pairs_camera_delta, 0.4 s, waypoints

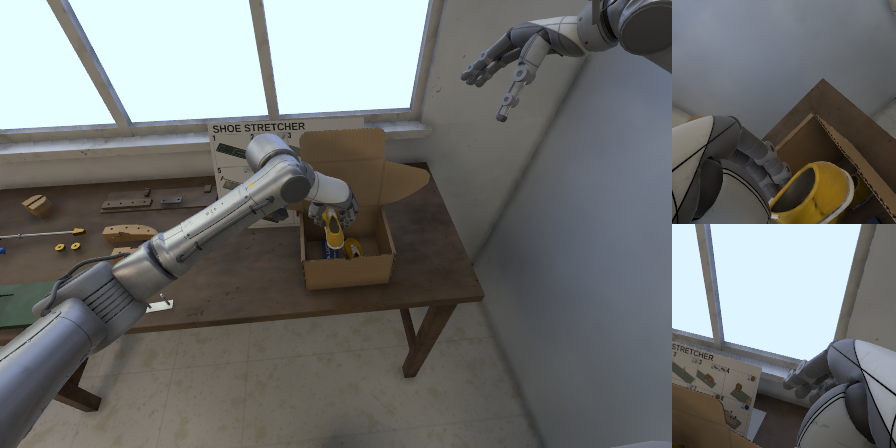R 248 -220 553, -50 61 62, -12 -75 65, 104, tips 9 -10 133, 25 112 135, 6 113 135, -11 113 131. L -7 -5 756, -2 50 87, -99 9 -8, 28, tips 15 -28 134, 25 -72 135, 7 -74 135, -11 -74 131. Base. Head -7 49. Camera 755, 0 -66 -75

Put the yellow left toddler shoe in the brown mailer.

R: position x=+1 y=+0 z=+0 thumb thumb_x=+0 thumb_y=+0 thumb_z=+0 index index_x=+0 index_y=+0 index_z=+0 middle middle_x=+0 middle_y=+0 middle_z=+0 ring ring_x=+0 ring_y=+0 ring_z=+0 | L: position x=-2 y=+55 z=+72 rotation rx=-0.2 ry=+0.7 rz=+0.2 grip=-15 thumb thumb_x=-2 thumb_y=-20 thumb_z=-6 index index_x=-1 index_y=+9 index_z=-3 middle middle_x=-1 middle_y=+7 middle_z=-2 ring ring_x=+0 ring_y=+3 ring_z=-1 | base forward=+0 left=+0 turn_left=+0.0
